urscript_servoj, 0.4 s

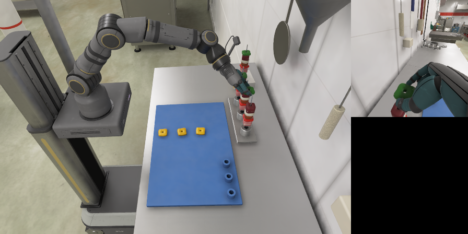R joints 17 34 23 78 108 -51 -36, 667 -109 247, 68 0 -73, 0 -100 0, 21, tips 13 16 104, 13 60 105, 6 37 56. Torso joints 577. Base. Camera 463 -767 794, -6 70 -71, 100 1 -7
servoj([0.2903, 0.5910, 0.4049, 1.3645, 1.8824, -0.8926, -0.6353])
rq_move(190)
set_thumb([0.013, 0.016, 0.104])
set_index([0.013, 0.060, 0.105])
set_middle([0.006, 0.037, 0.056])
set_torso([0.577])
set_base([0.000, 0.000, 0.0000])

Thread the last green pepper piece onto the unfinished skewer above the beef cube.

servoj([0.2638, 0.6827, 0.3881, 1.2830, 1.8515, -0.8872, -0.6220])
rq_move(238)
set_thumb([0.013, 0.021, 0.103])
set_index([0.013, 0.055, 0.104])
set_middle([0.006, 0.037, 0.055])
set_base([0.000, 0.000, -0.0002])
